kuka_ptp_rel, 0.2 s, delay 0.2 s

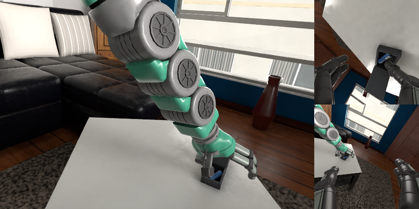R joints 36 24 -2 29 116 26 -124, 671 -290 675, 81 51 -28, 58 -69 42, 126, tips 0 -75 146, 12 74 147, -12 74 147. L joints -19 35 2 9 29 -1 -73, 876 0 438, 62 -13 -77, -37 83 -43, 85, tips 0 51 146, 12 -50 146, -12 -51 147. Camera 478 -233 763, 52 76 -38, 84 -53 9

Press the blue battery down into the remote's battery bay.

L: PTP_REL {A1 0.52, A2 0.20, A3 -0.25, A4 -0.35, A5 -0.15, A6 0.34, A7 0.06}
